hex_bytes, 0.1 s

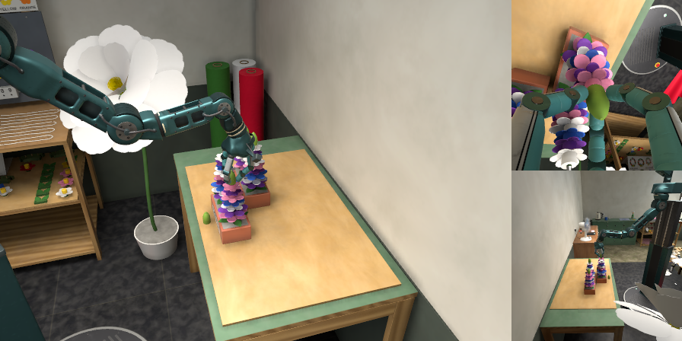R -83 737 1089, -21 98 -3, -97 -21 -13, 26, tips 0 -21 153, 19 11 153, -18 11 153. Base. Camera 1731, -1 55 84, 100 1 0

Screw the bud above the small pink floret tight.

8048038048007B9950EAE80083F7E27B47D07D484B7D17D5800800800
